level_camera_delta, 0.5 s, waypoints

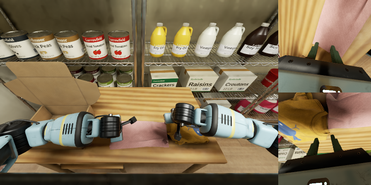R 184 533 327, 6 90 42, -100 9 -4, 40. L -105 541 279, -1 90 44, 16 43 -89, 40. Base. Head 0 44. Camera 1429, 0 69 72, 100 0 0

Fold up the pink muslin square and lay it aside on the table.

R486495516491562523500 L507499488491479491500 B500500500
